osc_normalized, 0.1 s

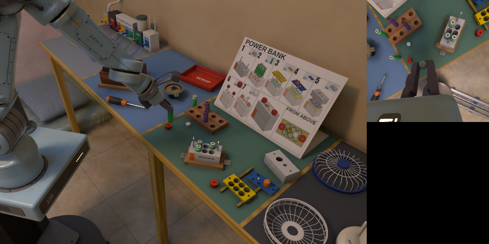R 490 229 177, 52 31 -80, 52 -85 0, 17. Base. Camera 706 -486 725, -18 76 -63, 97 23 0

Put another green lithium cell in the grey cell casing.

[0.138, -0.044, 0.006, 0.001, -0.001, 0.076, 0.63, 0.000, 0.000, 0.000]
